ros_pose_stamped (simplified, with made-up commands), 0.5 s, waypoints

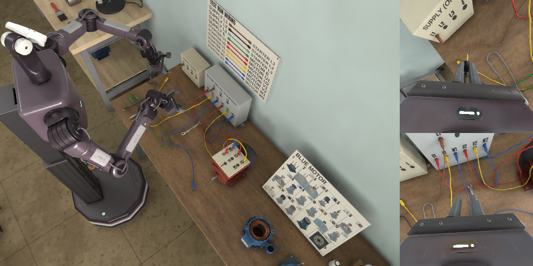R 576 -60 197, 59 2 -80, 3 -100 0, 23. L 589 243 163, 36 5 -93, -46 -86 -22, 11. Base. Camera 332 -917 1520, 18 45 -87, 92 -38 0
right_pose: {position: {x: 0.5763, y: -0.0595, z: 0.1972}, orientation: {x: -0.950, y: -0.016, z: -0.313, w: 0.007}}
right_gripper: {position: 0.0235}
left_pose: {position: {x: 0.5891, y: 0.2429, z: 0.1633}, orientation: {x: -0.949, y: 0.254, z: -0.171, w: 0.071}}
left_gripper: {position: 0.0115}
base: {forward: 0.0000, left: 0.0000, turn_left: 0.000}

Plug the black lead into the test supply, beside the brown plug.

right_pose: {position: {x: 0.5761, y: -0.0598, z: 0.1970}, orientation: {x: -0.950, y: -0.016, z: -0.312, w: 0.007}}
left_pose: {position: {x: 0.6498, y: 0.2587, z: 0.1287}, orientation: {x: -0.970, y: -0.041, z: -0.236, w: 0.046}}
left_gripper: {position: 0.0000}
base: {forward: 0.0000, left: -0.0001, turn_left: 0.000}
